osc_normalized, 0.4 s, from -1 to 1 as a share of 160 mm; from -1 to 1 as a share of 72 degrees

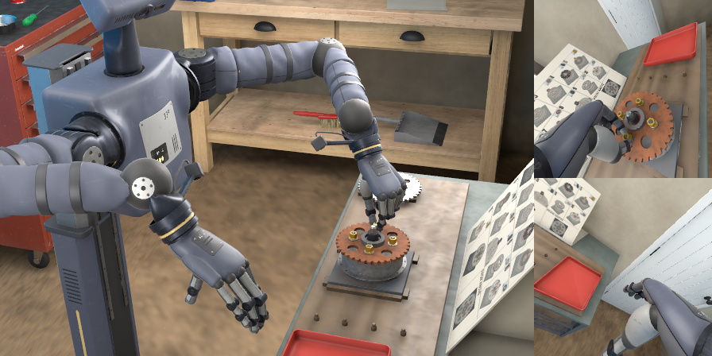R 469 -396 1105, 0 0 -100, 100 0 0, 96, tips 15 -12 123, 21 106 124, 4 106 125, -13 107 122, -28 104 102. L 542 119 970, 0 0 -100, -81 59 0, 1, tips 15 -35 124, 16 -58 126, 6 -44 67, -10 -40 59, -21 -39 54. Base. Camera 939 -1207 1826, -38 79 -48, 91 42 -4

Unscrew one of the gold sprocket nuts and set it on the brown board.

[0.000, 0.000, 0.000, 0.000, 0.000, 0.000, -1.00, 0.000, 0.000, 0.000, 0.000, 0.000, 0.000, 0.000, 0.000, 0.000, 0.000, 0.000, 0.000, 0.000, 0.000, 0.000, 0.001, -0.002, 0.001, 0.002, 0.003, 0.577, 1.00, 0.000, 0.000, 0.000, 0.000, 0.000, 0.000, 0.001, -0.008, -0.019, -0.005, -0.010, -0.013, -0.002, -0.008, -0.020, 0.000, 0.000, 0.000]
